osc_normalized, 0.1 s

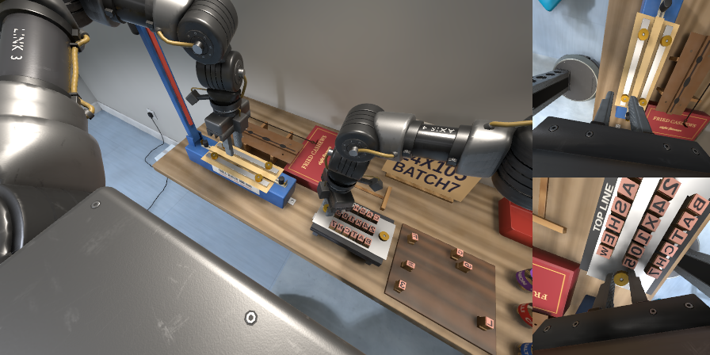R 473 45 74, 0 -1 -100, -81 -59 0, 24. L 431 330 208, 0 0 -100, 100 -1 0, 27. Base. Camera 114 38 629, 52 31 -80, 51 -86 0

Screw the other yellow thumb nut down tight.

[0.000, 0.000, 0.000, 0.005, 0.003, -0.267, 1.00, 0.000, 0.000, 0.000, 0.000, 0.000, 0.000, 0.50, 0.000, 0.000, 0.000]
